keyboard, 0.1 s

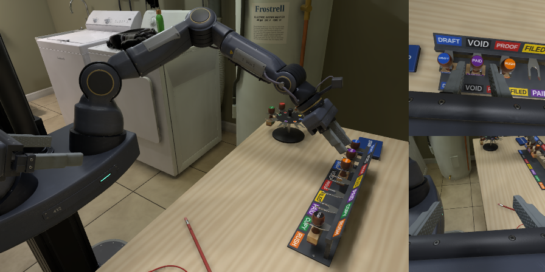R -271 245 409, 59 45 67, 77 -5 -64, 110. L 342 404 624, 58 70 -42, -59 0 -81, 36. Camera 512, -3 49 87, 100 6 0

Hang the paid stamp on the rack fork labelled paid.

L> d4 f4 s3
